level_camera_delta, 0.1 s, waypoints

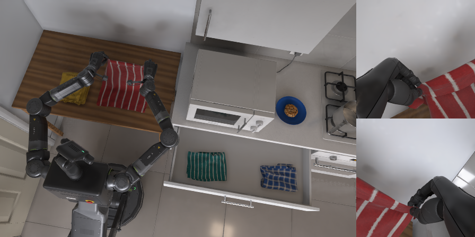R -116 1380 832, -4 79 61, 12 -60 79, 0, tips 12 38 124, 24 49 125, 5 55 126, -10 43 56, -22 42 51. L -373 1378 875, 23 80 56, -14 60 -79, 0, tips 15 -39 124, 21 -52 126, 3 -52 126, -13 -47 122, -28 -49 109. Base. Camera 2441, 5 94 34, 100 -5 0

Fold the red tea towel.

R500510515501500500500t508538480i495483491m500481489r500500500l501499501 L500510515500500500500t506463480i499522489m502511493r500500500l500500500 B500500500
